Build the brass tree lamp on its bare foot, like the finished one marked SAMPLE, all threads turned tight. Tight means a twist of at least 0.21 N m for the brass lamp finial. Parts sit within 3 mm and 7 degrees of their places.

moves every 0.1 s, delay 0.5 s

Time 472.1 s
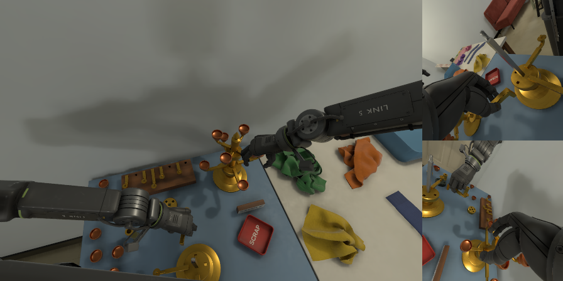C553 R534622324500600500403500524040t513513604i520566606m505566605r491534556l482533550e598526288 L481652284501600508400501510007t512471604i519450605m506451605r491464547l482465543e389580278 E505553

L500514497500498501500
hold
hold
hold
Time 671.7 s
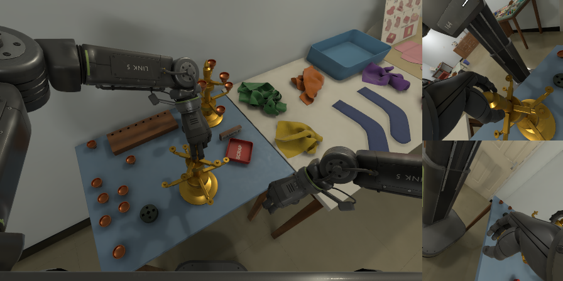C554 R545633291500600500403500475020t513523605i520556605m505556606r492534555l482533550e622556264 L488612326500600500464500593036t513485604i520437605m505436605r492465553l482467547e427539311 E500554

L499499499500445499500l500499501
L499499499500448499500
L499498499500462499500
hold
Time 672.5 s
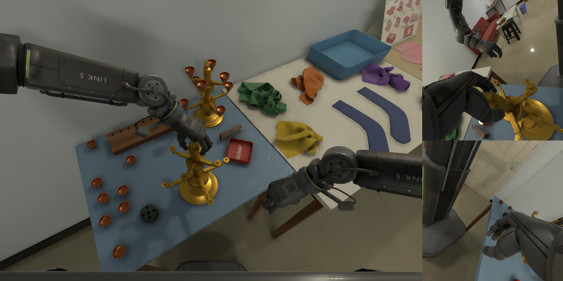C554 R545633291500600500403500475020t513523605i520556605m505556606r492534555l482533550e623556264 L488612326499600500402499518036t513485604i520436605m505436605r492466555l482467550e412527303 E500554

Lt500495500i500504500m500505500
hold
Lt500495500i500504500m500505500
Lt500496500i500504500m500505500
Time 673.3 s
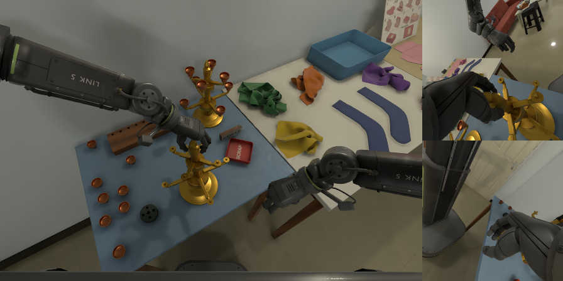C554 R545633291500600500403500475020t513523605i520556605m505556606r492534555l482533550e622556264 L488612326500600500400500499029t513482605i520439605m505440605r492466555l482467550e413522302 E500554

Lt501482495i499507498m500508497r500500497l500500498
Lt502478493i499509497m500510496
L500500498501509500500l501500498
L501500498501525500500t501483495i499508498r500500498l501499498
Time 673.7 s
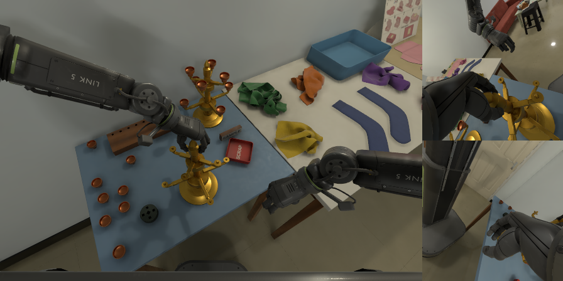C554 R545633291500600500403500475020t513523605i520556605m505556606r492534555l482533550e622556264 L488612326500600500400500499026t513482605i520443605m505443606r492466555l482467550e413522302 E500554

L501500498500540500500t501486497i499506499m499508498r500500498
L500499498500549500500t501484496i499506499r500500498l500500498
L500500499499554500500t501481494i499507498m500508497r500500498l500500498
L500500499499555499500t501480494i499509498m500509497r500500498
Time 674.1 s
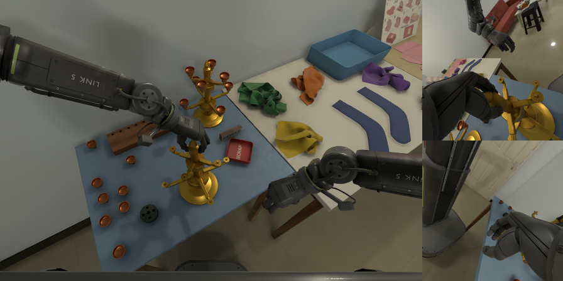C554 R545633291500600500403500475020t513523605i520556605m505556606r492534555l482533550e623556264 L488612326500600500400500499022t513478604i520444605m505444605r492466553l482467548e413522302 E500554

L500500498499555499500t501479493m500510496r500500498l500500498
L500500498500555499500i499509497r500499498l500499498
L500499498500546500500t500479493
L500499498500530500500
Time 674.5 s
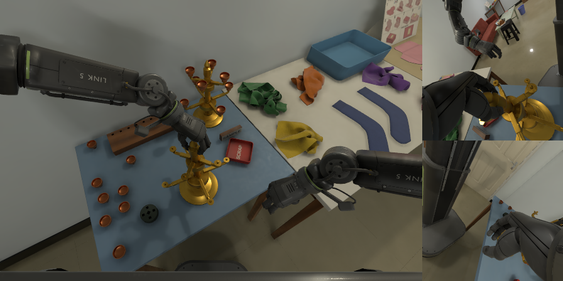C554 R545633291500600500403500475020t513523605i520556605m505556606r492534555l482533550e623556264 L489612326500600501406499533022t513479605i519444605m505445605r492466551l482466546e412531304 E500554

hold
L500499498500506500500m500509496r499499499
hold
hold
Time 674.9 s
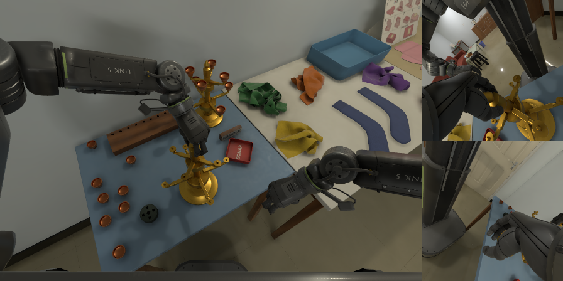C554 R545633291500600500403500475020t513523605i520556605m505556606r492534555l482533550e622556264 L488612326501600500441500581021t514479604i520444605m505445605r492466548l482466544e420539309 E500554

Lt499484495i499507498m500507497
Lt500495499i500502499m500502499
Lt500501500i500499500m500499500
Lt500501500i500499500m500499500
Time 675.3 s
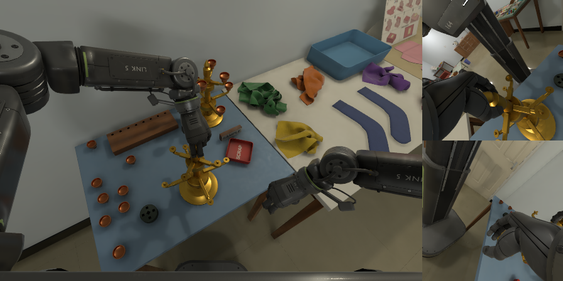C554 R545633291500600500403500475020t513523605i520556605m505556606r492534555l482533550e622556264 L488612326501600500464500593021t514479604i520444605m505445605r492465547l482465543e426540311 E500554

Lt500501500i500498500m500498500
L499500499t500501500i500497500m500497500
Lt499504499i500494500m500493500r500500501l500500501
Lt499504499i500496500l501502502
Lt499503500r500501505l500502504
Lt499501500r500501503l500501503
L499499499500497500500i500499500r500502503
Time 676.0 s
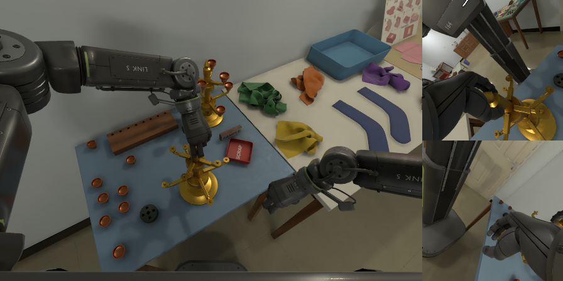C554 R545633291500600500403500475020t513523605i520556605m505556606r492534555l482533550e622556264 L489612326501600500465500593026t514482605i520442605m505444605r491465547l482465543e426540311 E500554

L499499499500481500500t499499500r500502503l501500501
L499499499500462500500l501500501e475492491
L499500499500447500500l500500501
L498499499500440500500r500499501l500500501
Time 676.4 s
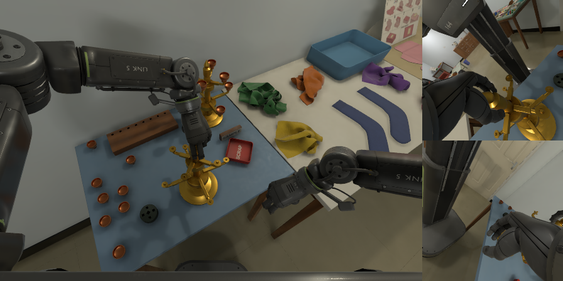C554 R545633291500600500403500475020t513523605i520556605m505556606r492534555l482533550e622556264 L488612326501600500464500593035t514486604i520438605m505437605r491465549l482467545e426540311 E500554

L498499498500438499500l500500501
L499498498500437499500r500499501l500500501
L500498498500437499500l500500501
L501498498500441499500r500500501l501500501
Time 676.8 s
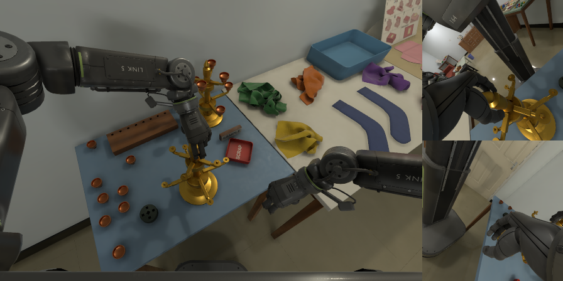C554 R545633291500600500403500475020t513523605i520556605m505556606r492534555l482533550e622556264 L488612326500600500450500586036t513485604i520437605m505437605r491467553l482467547e423539310 E500554

L500498499500457498500r500500501
L499498500501475499500
Ll500500501
hold
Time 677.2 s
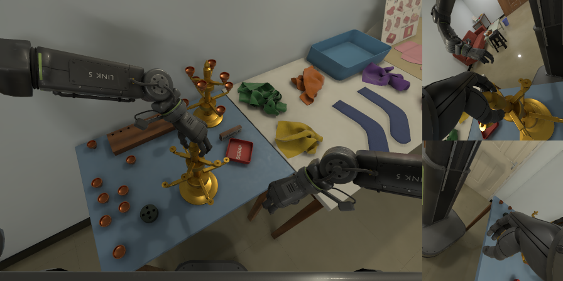C554 R545633291500600500403500475020t513523605i520556605m505556606r492534555l482533550e623556264 L488612326499600500407499536035t512485604i520437605m505437605r491467554l482467549e412532305 E500554

hold
hold
hold
Lt500495500i500504500m500505500
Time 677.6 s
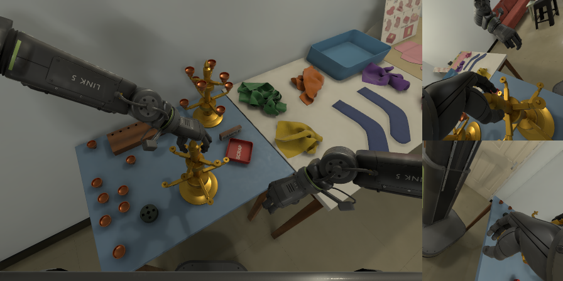C554 R545633291500600500403500475020t513523605i520556605m505556606r492534555l482533550e622556265 L488612326500600500401500484035t512485604i520437605m505437605r492467555l482467549e417517302 E500554

hold
Lm500505500
Lt500499500i500503500m500505500
Lt500501500i500503500m500505500
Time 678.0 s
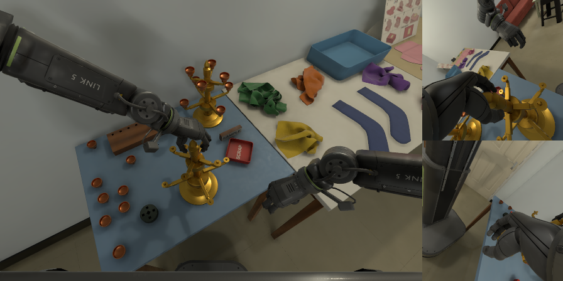C554 R545633291500600500403500475020t513523605i520556605m505556606r492534555l482533550e622556264 L488612326500600500402500481035t512485604i520437605m505437605r492467556l482467550e418515302 E500554

Li500503501m501500500
Lt500501500i500503501m500499500
Li500504500
Lt500499500i500501500m500501500
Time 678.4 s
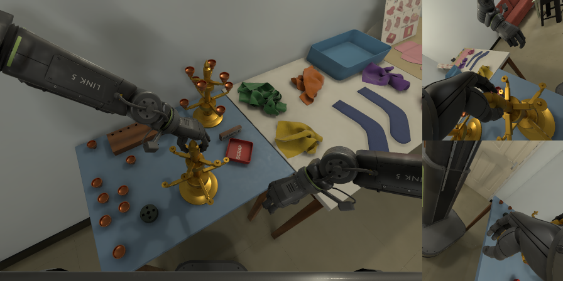C554 R545633291500600500403500475020t513523605i520556605m505556606r492534555l482533550e622556264 L488612326500600500402500481027t513481604i520440605m505442605r492467556l482467550e418515302 E500554

Lt501493499i499504499m500504499r500500499l500500499
Lt501490498i499505498m500505498r500500497l500500498
Ll501500498
L500499498500511500500t501490498i499506498m500505498l501500498
L500499498500529500500t501488497i499507498m500506498r500500498l501500498
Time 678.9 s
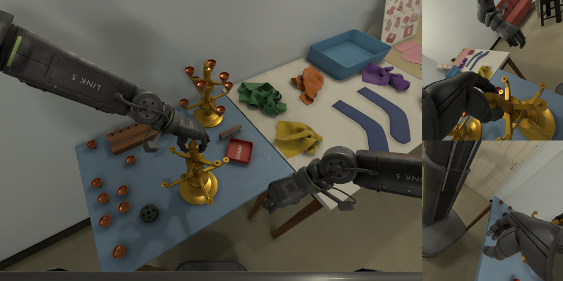C554 R545633291500600500403500475020t513523605i520556605m505556606r492534555l482533550e622556264 L488612326500600500402500481026t512482604i520444606m505443605r492467556l482467550e418515302 E500554

L499499499500546500500t501487497r500500498
L498499500500556499500t501484496r500500498l500500498
L498499500499561499500t500482495i500505499m499506498r500500498l500500498e508547515
L499499500499563499500t499482495i499507498m499508497r500500498
L500499500499564499500t498482495i499509498m500509497r500499498l500499498
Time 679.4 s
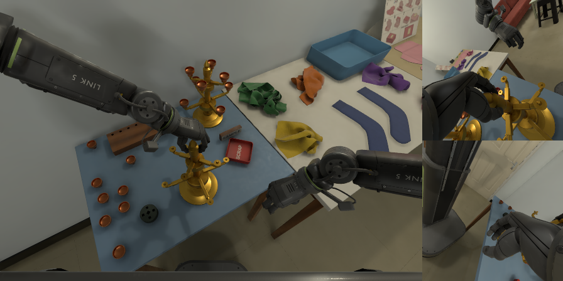C554 R545633291500600500403500475020t513523605i520556605m505556606r492534555l482533550e622556264 L489612326499600500401499487023t513481604i520445605m505445605r492467553l482467548e417516302 E500554

L501499500499564499500r500499498
L501499499499553499500t498483495e542508516
L501499499499534499500
L501499499500517500500
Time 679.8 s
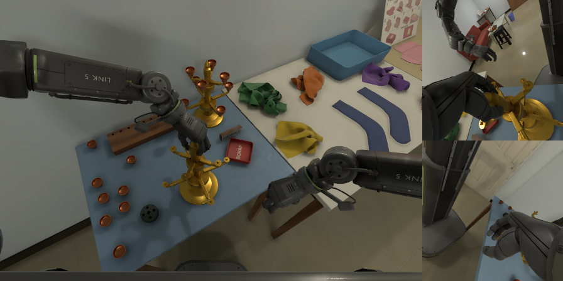C554 R545633292500600501403500475020t513523605i520556605m505556606r492534555l482533550e623556265 L489612326499600501411499545021t515479604i520445605m505444605r492467550l482467545e412534305 E500554

hold
hold
hold
Lt497487496i499507498m499507497r500499499l500499499
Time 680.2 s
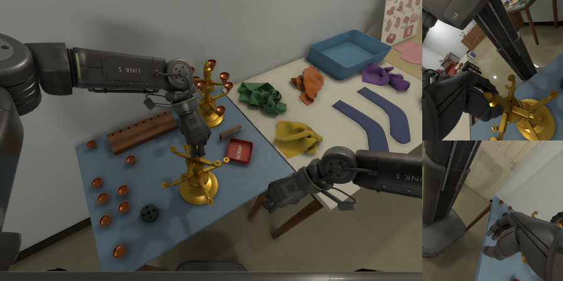C554 R545633291500600500403500475020t513523605i520556605m505556606r492534555l482533550e622556264 L488612326500600500456500590021t515479604i520445605m506444605r492466548l482466544e423540310 E500554

Lt499496499i500502499m500503499r500499500l500499500
Lt500501500i500499500m500499500r500501500l500501500
Lt500501500i500499500r500501500l500501501
Lt500501500i500498500m500498500
Lt499502500i500498500m500498500
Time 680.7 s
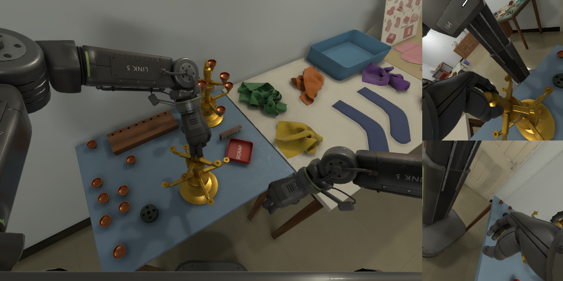C554 R545633291500600500403500475020t513523605i520556605m505556606r492534555l482533550e623556264 L488612326500600500465500594021t515479604i521445605m505444605r492465548l482465543e427540311 E500554

Lt499505500i499493500m500494500r500500501
Lt498505500i499493500r500500503l500500502
Lt498502500i499495500r500501503l500500503
Li500499500r500500505
L499499499500497500500
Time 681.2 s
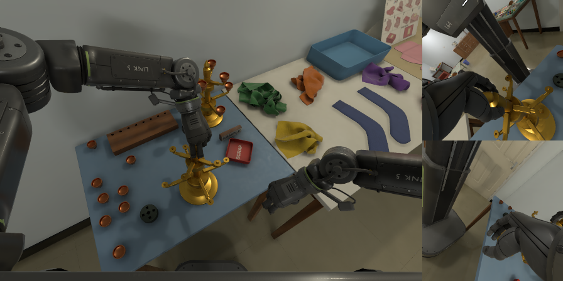C554 R545633291500600500403500475020t513523605i520556605m505556606r492534555l482533550e622556264 L488612326500600500465500594026t515481604i521443605m506442605r492466548l482466544e427539311 E500554

L498499499500483500500r500499504l501501503
L498499499500467500500
L497499499500454500500
L497499499500448499500l500500501
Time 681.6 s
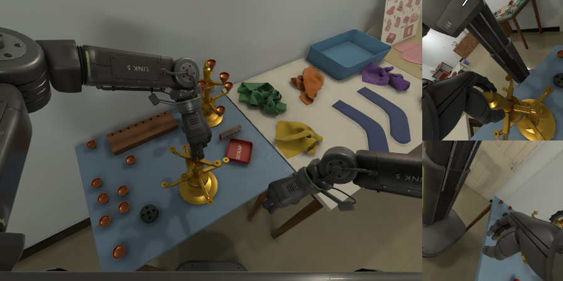C554 R545633291500600500403500475020t513523605i520556605m505556606r492534555l482533550e622556264 L488612326500600500465500594036t513485604i520436605m506437605r492467551l481466546e427539311 E500554

L498499499500446499500
L499499499500445499500e473477483
L500499499500445499500
L500499498500448499500
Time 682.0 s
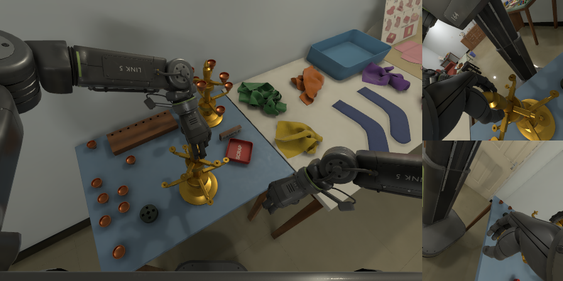C554 R545633291500600500403500475020t513523605i520556605m505556606r492534555l482533550e622556264 L488612326500600500446500584035t513485604i520436605m506437605r492466555l482467549e423539310 E500554

L499498499500462499500
hold
hold
hold
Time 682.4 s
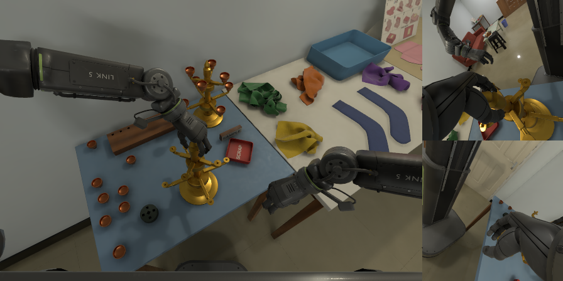C554 R545633291500600500403500475020t513523605i520556605m505556606r492534555l482533550e623556264 L488612326499600500408499539035t513485604i520436605m506437605r492466556l482467550e413534305 E500554

hold
hold
Lt500495500i500505500m500505500
hold
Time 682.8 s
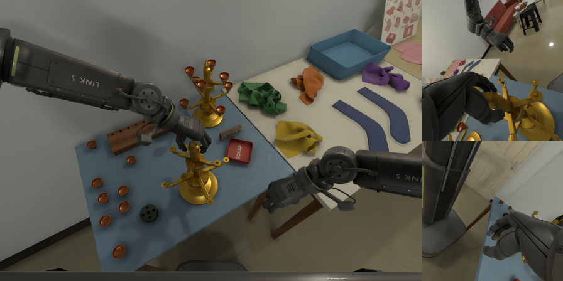C554 R545633291500600500403500475020t513523605i520556605m505556606r492534555l482533550e622556265 L488612326500600500400500500035t513485604i520437605m506437605r492466556l482467550e412524302 E500554

Li500505500m500505500
Lt500496500i500505500m500505500
Li500505500m500505500
Lt500498500i499502500m500501500
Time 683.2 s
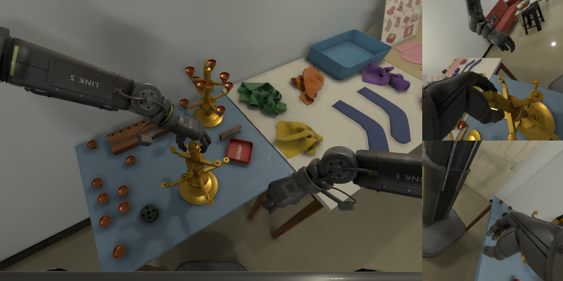C554 R545633291500600500403500475020t513523605i520556605m505556606r492534555l482533550e622556264 L488612326500600500400500499035t513485604i520437605m506437605r492466556l482467550e412523302 E500554

Lt501490498i499505499m499504498r500500498l500500499
Lt501482495i498509497m499508496l501500498
L499500498500509500500t502480494i499510497m499509496r500500497
L500500498500525500500t502479493i499512496m500511496l501500498
L500500498500540500500m500510497r500500498l500500498
L499499499500549500500r500500498l500500498
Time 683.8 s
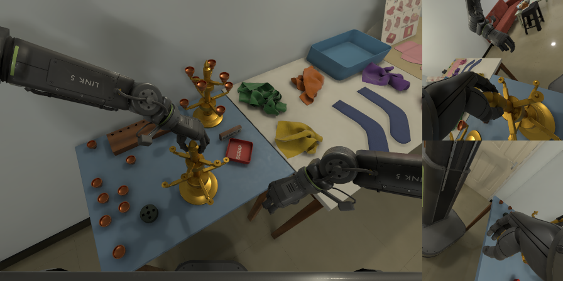C554 R545633291500600500403500475020t513523605i520556605m505556606r492534555l482533550e622556264 L488612326500600500400500499024t513480605i520443606m506443606r492466555l482467550e412523302 E500554

L499499498500553499500i498511497r500500498l500500498
L499499498500554499500
L499499498500555499500r499500498l500500498
L500500498500555500500
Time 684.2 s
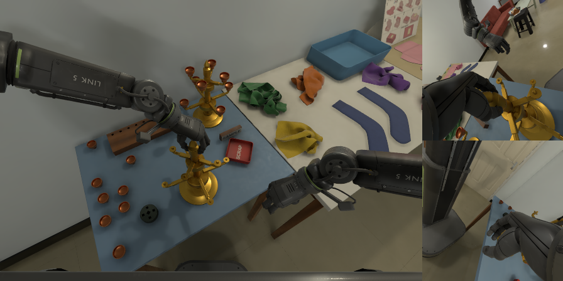C554 R545633291500600500403500475020t513523605i520556605m505556606r492534555l482533550e622556264 L488612326500600500401500514021t513478604i520444605m505445605r492466552l483467547e411526303 E500554

L500499498500546500500
L499499498500530500500r500499498l500499499
hold
hold
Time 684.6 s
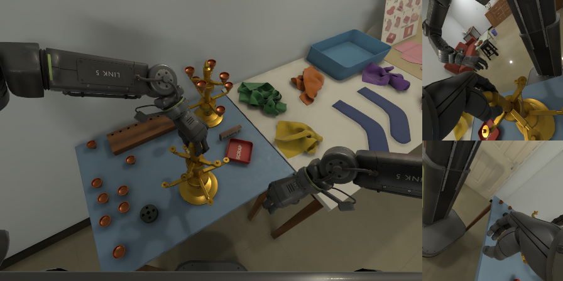C554 R545633291500600500403500475020t513523605i520556605m505556606r492534555l482533550e622556264 L488612326500600500425500566021t513478604i520444605m505445605r492466550l482467545e415537306 E500554

hold
hold
Lt500484496i499509498m500507498r500499500l500499500
Lt500495499i500503499m500502499
